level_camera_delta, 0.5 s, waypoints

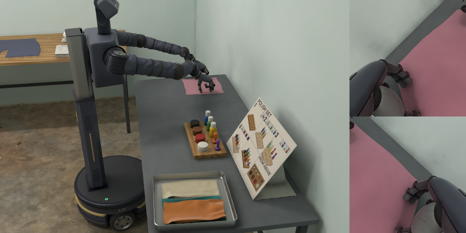R 193 1052 2145, 7 100 1, 97 -7 22, 48, tips 15 15 124, 24 78 126, 6 78 125, -10 40 66, -22 39 60. L 173 1052 2344, 8 100 1, -100 8 2, 48, tips 14 -15 125, 24 -79 126, 7 -78 126, -10 -41 66, -22 -39 59. Base. Camera 1070, -1 50 86, 100 1 0

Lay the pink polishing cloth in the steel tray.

R511506500500500499482t500499500i500488500m500490500r500500500l500500499 L511504502500500500481t501500500i500512500m500512500r500500500l500500500 B500500500
